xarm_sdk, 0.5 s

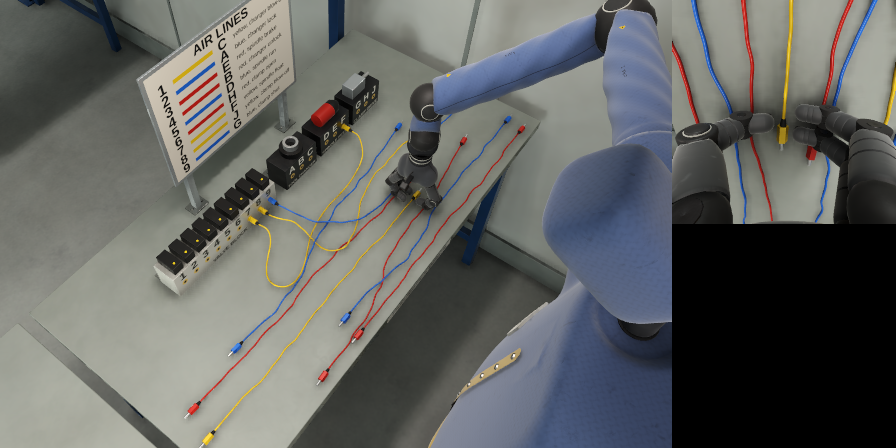R 609 -491 855, 0 0 -100, 100 6 0, 23, tips 0 -23 159, 15 22 160, -15 22 160. Base. Camera 125 410 2230, 36 -42 -83, -76 -65 0
arm.set_servo_cartesian([609.1, -490.5, 854.7, 179.7, -0.2, 93.3])
arm.set_gripper_position(127)
arm.move_thumb(0.0, -23.3, 158.6)
arm.move_index(15.2, 21.9, 160.3)
arm.move_middle(-15.2, 21.9, 160.3)
base.move(0.0, 0.0, 0.0)

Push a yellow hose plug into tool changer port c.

arm.set_servo_cartesian([609.0, -490.5, 854.7, 179.8, -0.2, 93.3])
arm.set_gripper_position(30)
arm.move_thumb(0.0, -15.2, 158.6)
arm.move_index(15.2, 11.9, 160.3)
arm.move_middle(-15.2, 11.9, 160.3)
base.move(0.1, 0.0, 0.0)
